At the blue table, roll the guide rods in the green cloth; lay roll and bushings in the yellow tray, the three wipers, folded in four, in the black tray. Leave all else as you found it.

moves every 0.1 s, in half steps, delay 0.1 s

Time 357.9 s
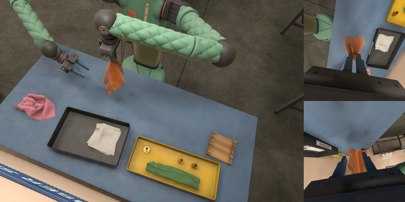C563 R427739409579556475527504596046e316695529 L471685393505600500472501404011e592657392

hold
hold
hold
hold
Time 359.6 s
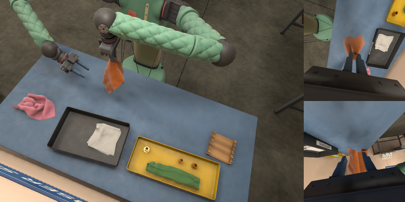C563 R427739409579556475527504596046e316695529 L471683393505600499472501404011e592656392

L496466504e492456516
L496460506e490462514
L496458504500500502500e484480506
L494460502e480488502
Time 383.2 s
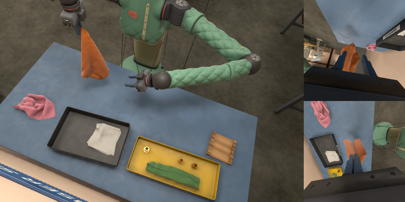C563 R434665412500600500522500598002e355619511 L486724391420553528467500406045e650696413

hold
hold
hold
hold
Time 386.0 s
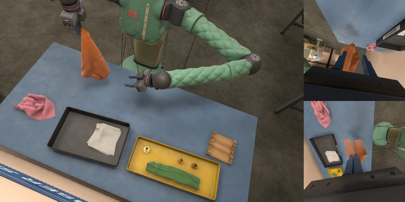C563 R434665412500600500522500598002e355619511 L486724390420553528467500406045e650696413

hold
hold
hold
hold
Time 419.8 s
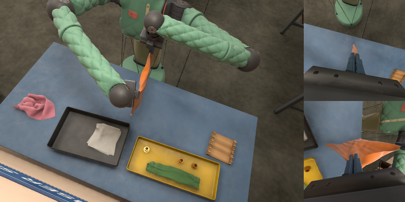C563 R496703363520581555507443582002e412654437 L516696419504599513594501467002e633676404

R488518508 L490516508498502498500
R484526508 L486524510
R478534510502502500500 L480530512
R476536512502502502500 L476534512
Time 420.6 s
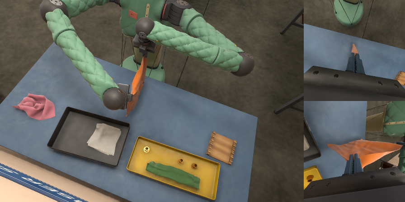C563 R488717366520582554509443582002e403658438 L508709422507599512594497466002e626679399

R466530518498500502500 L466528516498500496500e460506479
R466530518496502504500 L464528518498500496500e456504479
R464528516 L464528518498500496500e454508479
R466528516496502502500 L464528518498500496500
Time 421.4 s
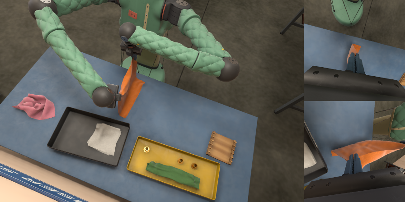C563 R473731371517585550513447584002e390659444 L494723428515598510594489467002e606679390

R468528516496502506500 L468530516496500494500
R468526514496502506500 L468528516496500494500
R466528514 L466530516498500492500
R468526514498502504500 L466530516498500492500
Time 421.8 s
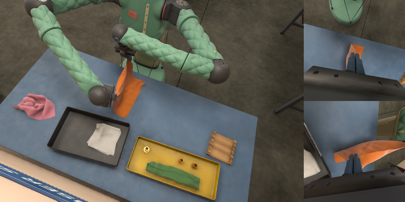C563 R466737374514587548517450585002e385659447 L487730431520598507593483467002e595680386

R466526516496502506500 L466530516496500494500
R468524516496502506500 L468528516496500494500
R468524516496502504500 L468528518498500494500
R466526514496502504500 L468528516498500492500
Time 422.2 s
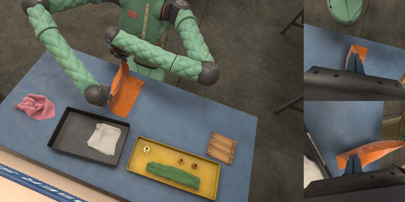C563 R459743376512588546520453586002e380660449 L480737433525597506592478467002e583682383

R464526514496502506500 L466530516496500492500e440508493
R466524516496500506500 L466530516496500490500e436484499
R466524516494498504500 L466528518496500490500e436466503
R466524516494500504500 L466526516496500492500e438480503
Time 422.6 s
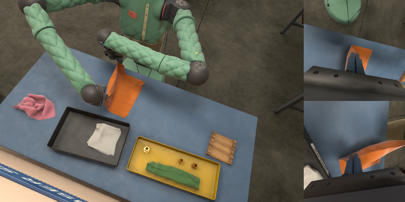C563 R452749379509590543522456587002e375660452 L473744436532595504590471468002e570680382

R466524516494500506500 L466526516494500492500
R466524514494500506500 L468528516496500490500
R466524514494500504500 L468530516496500490500
R466522516494500504500 L468528516496500492500
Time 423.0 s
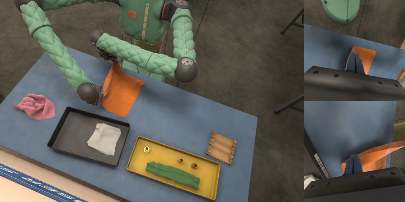C563 R444755381506592539523461589002e371661455 L465750439539592501588463469002e556677383

R466522516494498506500 L466526516496500492500
R464520516496500506500 L468526518496502490500e434492511
R464520516496500504500 L468524516496500490500e432468519
R462518516494500504500 L466524516496500490500e430482519
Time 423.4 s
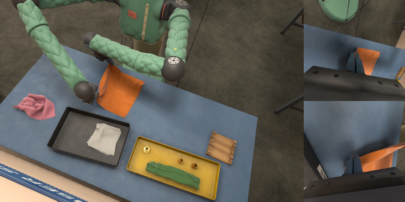C563 R437761384503593536524465590002e366661459 L458757442546589498584456469002e541678384

R462516516494500506500 L464524516496500492500e436506513
R464518516494498506500 L466524516496500492500
R462518516494498506500 L466522516496500492500
R460516515494500506500 L466520516496500492500
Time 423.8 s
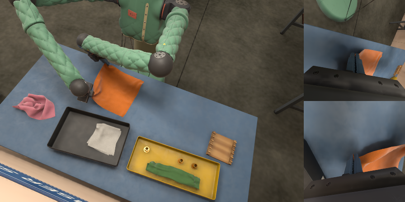C563 R428765387499595531524470592002e361661463 L450762445552585496581450471002e527675388

R460512517494500506500 L466518518496500492500
R460512517494498506500 L466518518496500492500e440498523
R462512518 L464518516e436478533
R464510516496500502500 L466514516498500498500e448484527
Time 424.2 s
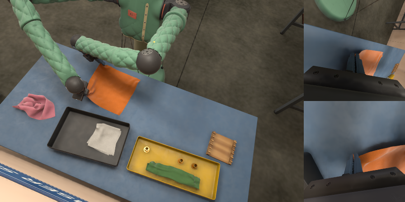C563 R419769391496596527524474594002e356661469 L442767448557582494578444472002e513677392

R468506514496500502500 L472512514500500498500
R476504510496500502500 L476510512
R480504508 L482508508
R486502508498500502500 L486506508498500500500
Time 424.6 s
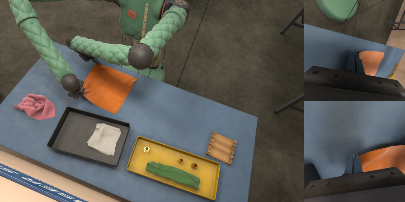C563 R412771393495597525525477594002e351661473 L435770450558581494577443472002e504675396

R490500506 L490502506
R494498504 L496500504
L500498502
hold
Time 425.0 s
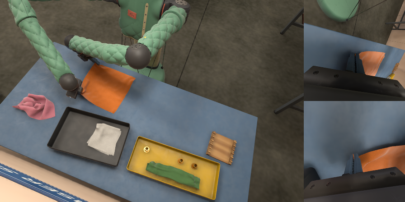C563 R409772394494597524525478594002e350662475 L433771451558581494577442473002e501676398

hold
hold
R502496502
R504496502 L504498500
R506496500
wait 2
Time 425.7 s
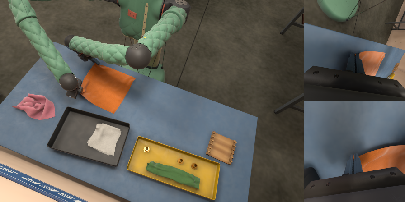C563 R410772394494597524525478594002e350662475 L433771451558581494577442473002e501676397

R502496502 L504496502500500498500
hold
L502498502
R502496500500500500522 L502498500500500500516
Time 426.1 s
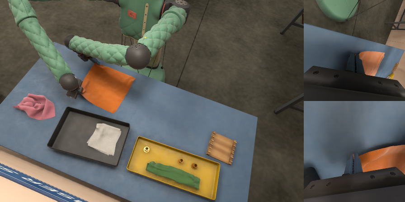C563 R410772394494597524525478594002e350662475 L433771451559580494577442473002e501676398

hold
hold
hold
hold
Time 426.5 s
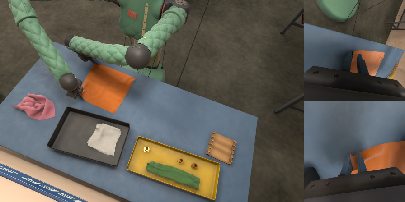C563 R410771394494597525525477594024e350662475 L433771451559580494576442473018e501676397

hold
R502498502
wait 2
R502496500 L500496502
R500496500 L498494504
R498494498 L492488506
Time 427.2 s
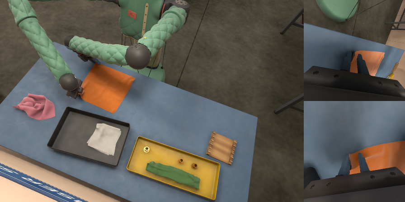C563 R410772394494597525525478594024e350662475 L433771451559580494576442473018e501676398

R494494494 L486484508
R492490490 L480480510
R490486490 L474476512
R488478490e504502494 L468472514
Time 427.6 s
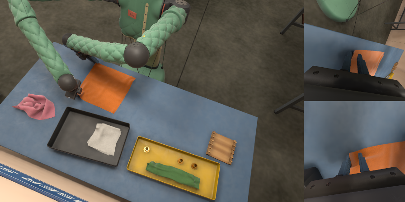C563 R408771392495597525525477594024e350662475 L430768452559580494576442473018e499675399

R484470486e506498494 L462470516
R488464488498498500500 L466470514500502502500
R492464492498494500500 L476470510500502506500
R502464496496484496500 L496470504502502510500
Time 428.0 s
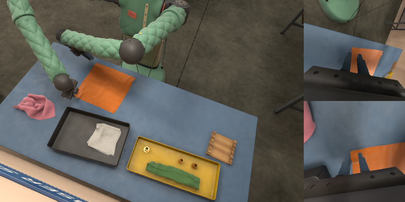C563 R405765389495597524524478595024e350659476 L422763455559581493577442472018e494673403

R510462496494476494500 L512470498504502514500
R516460496492470492500 L526470492504504518500
R522460494490470492500 L536470488504504520500e562484471
R524460494490470490500 L544472487504504520500
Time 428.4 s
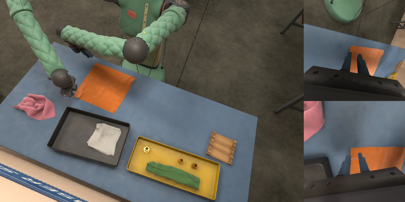C563 R406758388495598519508481598024e348658479 L423757454551586494581450470018e500670400

R526462496492470490500 L548472485504504518500
R528466494492470492500 L548476485504504518500
R532470492492468492500 L550480483504502518500
R532476492492470492500 L546484485504502518500
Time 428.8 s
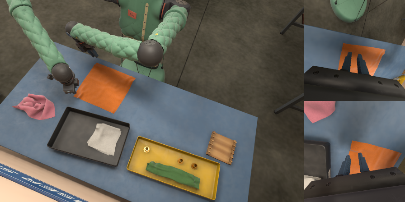C563 R411751387499599512484488598024e347657482 L433752451537593495586463466018e517666394

R530484494492470492500 L544488485504504518500
R528490494494470494500 L540494489502504516500
R526496494496468496500e506514482 L538496488502502512500
R526496494496468498500e512508478 L534498488502502510500
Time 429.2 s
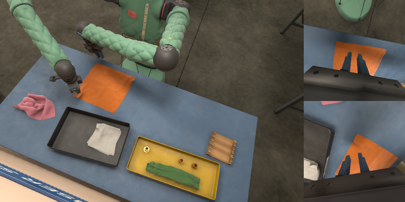C563 R417747385502600507462494592024e346658481 L442750448525597496590476463018e533666389

R526498494496466500500 L534498488502502510500
R526498494496466500500 L534498490502500510500
R526500494496468500500 L534498490502500510500
R526502494496468500500 L530500488502502510500e556514489
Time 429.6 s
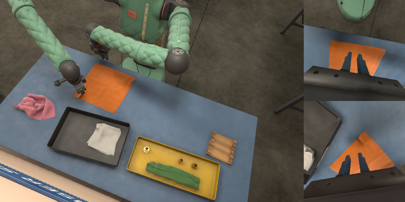C563 R422747384501600505440497580024e348659479 L449750445517598497591483462018e545668386

R528504492496468500500 L530502490502502510500e554514491
R528504492496468500500 L530502490502502510500
R528506492496468500500 L530502490502502510500
R528508492498470500500 L528502492502500510500
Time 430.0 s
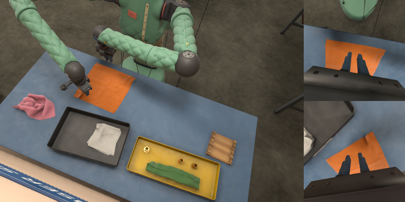C563 R428749382501600502423499563024e350661475 L455751443510600498591490460018e557669385

R526508492498472500500 L526504492502500510500
R522508494496476500500 L520504494502500508500
R518508496496482500500 L516502496502500506500
R512504498498488500500 L512500498
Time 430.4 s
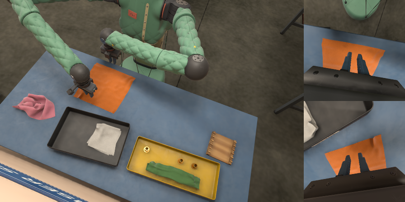C563 R433751380500600500411500546024e352663472 L460752441503600500592497460018e567672384

R508502500500492500500 L508500498500502502500
R504500500
hold
hold
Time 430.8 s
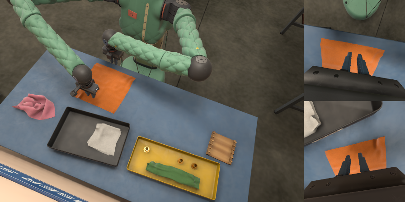C563 R435752380500600500408500540024e352664471 L462752440501600500591499459018e570674384

hold
hold
R502502502500500500522 L502504502500500500528
R504512502 L502512502
R504526500 L504526500
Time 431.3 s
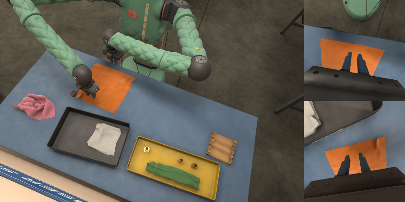C563 R435753380501600500408501540038e352664471 L462753440501600500591499459018e570674384

R504536500e508522480 L504536498500498502500
R504542500 L506542498
R506540500 L506542498
R506534502 L504536500e502526494
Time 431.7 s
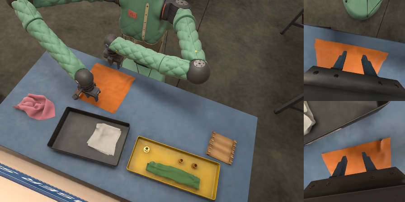C563 R435762379501600500408500540046e353667468 L463761440500600500592500460046e570679382

R504526502 L504526500
R502516502 L502516502
R502508502500502502500 L502508502
hold
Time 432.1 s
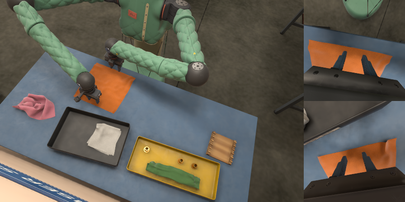C563 R436767379500600500408500540046e353670467 L463767439500600500592500460046e570682382

L502500500
hold
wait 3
R502502500 L500502502
R502508500 L500508502
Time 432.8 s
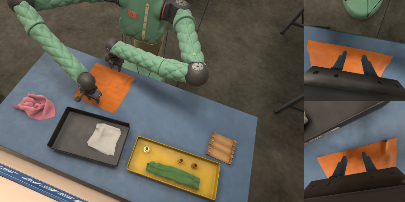C563 R436767379500600500409500541046e354670466 L463768439500600500592500460046e570683382

R502516502 L500516502500502502500
R500522502498498500500 L502520502
R500522502 L502520502
R502516502 L500516502
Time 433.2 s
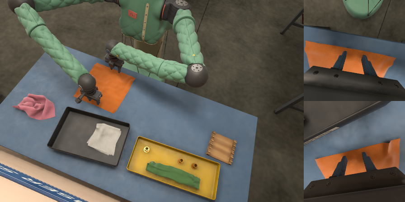C563 R436771379500600500408500540046e354672466 L463771439499600500591501459046e570685381

R502508500 L500510502
R500502500 L500504502
hold
R502498502
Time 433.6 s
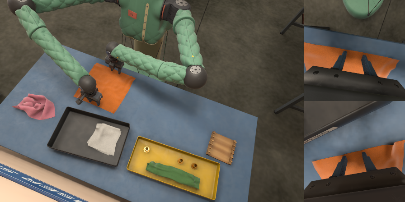C563 R436774379500600499408500540046e354674465 L463774439499600500591501459046e569687381

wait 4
R500498502
hold
hold
hold
R500498500 L502500502
R500500500
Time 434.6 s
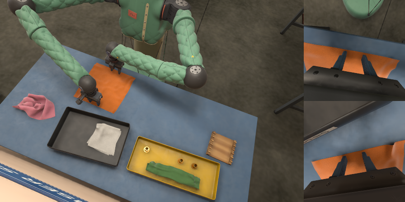C563 R436774379500600499408500540046e354674465 L463774439499600500591501459046e569687381

R502504502 L500502502
R502504502 L500502502
R502506502 L502504502
L502504500
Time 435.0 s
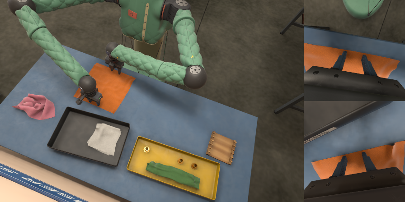C563 R436775379500600499408500540046e354674465 L463775439499600500591501459046e569688381

R502504502
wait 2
R500504502500500498497 L500504502500500500497
hold
L502502502500500500497
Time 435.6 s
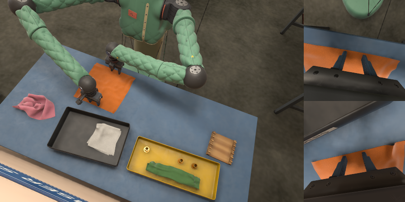C563 R436775379500600499408501540044e354675465 L463775439500600500591500459043e569688381

R502504502500500500497
L502502502500500502497
R502502502500500500497
L502502502500500500497
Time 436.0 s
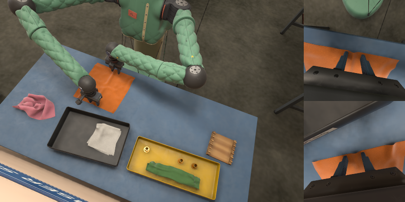C563 R436775379500600499408500540041e354675465 L463775439500600500591500459038e569688381

R502504504500500500497
L500502502500500500497
R502502504500500500497
L500502502500500500497
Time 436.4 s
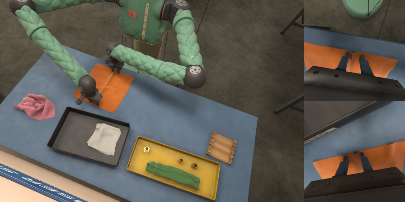C563 R436775379500600499408500540035e354675465 L463775439500600500591500459033e569688381

R502504502500500500497
L502502502500500502497
R502504502500500500497
L502504502500500500497
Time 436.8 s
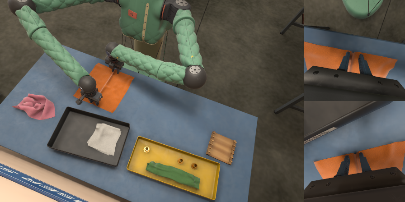C563 R436775379500600499408500540030e354675465 L463775439500600500591500459027e569688381

R500504502502500500497
L500502502500500500497
R502504502500500500497
L500502502500500500497
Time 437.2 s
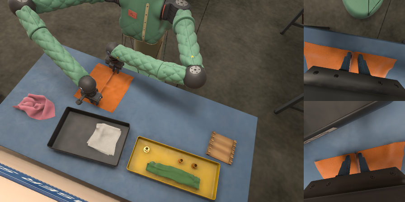C563 R436775379500600500408500540024e354675465 L463775439500600500591500459022e569688381

R500504504500500500497
L502502502500500500497
R500504504500500500497
L502504502500500500497
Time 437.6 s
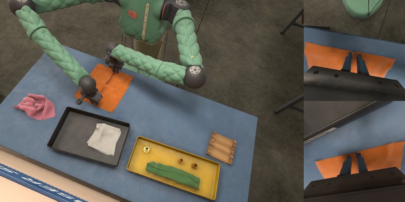C563 R436775379500600499408500540019e354675465 L463775439500600500591500459016e569688381

R502504502500500500497
L502502502500500500497
R502502502500500500497
L500502500500500500497
